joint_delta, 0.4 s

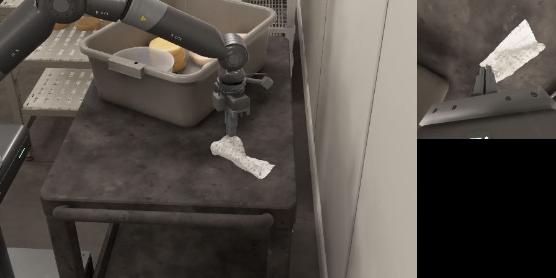R joints -6 44 4 76 -4 61 -19, 727 100 890, -1 -1 -100, 50 -87 0, 2. Camera 795 -1216 1781, -8 82 -57, 100 8 -2

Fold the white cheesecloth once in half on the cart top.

R491523500509499466510499
